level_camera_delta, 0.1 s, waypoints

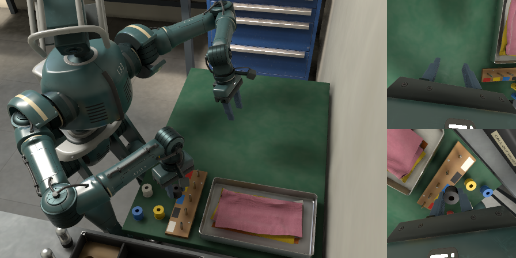R -105 981 739, 0 100 0, -80 0 -61, 31. L 85 923 1010, 23 96 -13, -48 -1 -88, 54. Base. Camera 1076, -4 70 71, 100 6 0

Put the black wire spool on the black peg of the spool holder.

R520512478500510500497 L501500500 B500500500
